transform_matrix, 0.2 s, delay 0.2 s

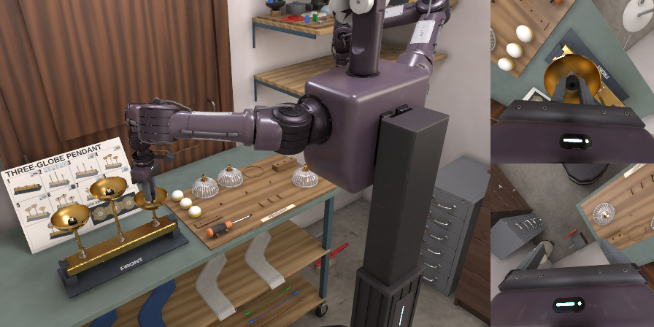R 424 -368 365, -7 -3 -100, 48 88 -6, 110. L 524 429 200, 0 0 -100, -64 77 0, 24. Base. Camera -579 797 933, 72 -49 -49, -58 -81 -4
right matrix: -0.876 0.477 -0.067 0.424 0.480 0.877 -0.032 -0.368 0.043 -0.060 -0.997 0.365; gripper: 0.110
left matrix: -0.767 -0.642 -0.005 0.524 -0.642 0.767 0.000 0.429 0.004 0.003 -1.000 0.200; gripper: 0.024
base: 0.000 0.000 0.000

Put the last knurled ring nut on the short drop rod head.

left matrix: -0.767 -0.642 -0.003 0.525 -0.642 0.767 -0.001 0.429 0.003 0.002 -1.000 0.191; gripper: 0.000
